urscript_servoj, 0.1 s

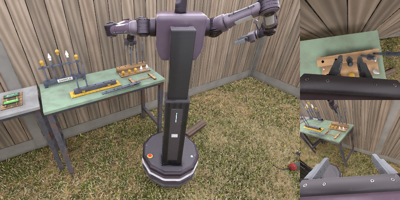R joints 46 136 -82 107 -8 78 -127, 265 -486 1184, 45 74 -49, 86 -52 0, 110. L joints 70 58 -72 81 -69 -24 -58, 607 387 999, 37 11 -92, 29 -96 0, 36. Torso joints 827. Base. Camera -1188 164 1615, 83 1 -56, 1 -100 0
servoj([0.8012, 2.3820, -1.4330, 1.8652, -0.1417, 1.3586, -2.2103]) # right
rq_move(0) # right
servoj([1.2167, 1.0150, -1.2614, 1.4124, -1.2041, -0.4134, -1.0137]) # left
rq_move(171) # left
set_torso([0.827])
set_base([0.000, 0.000, 0.0000])

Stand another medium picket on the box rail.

rq_move(254) # left
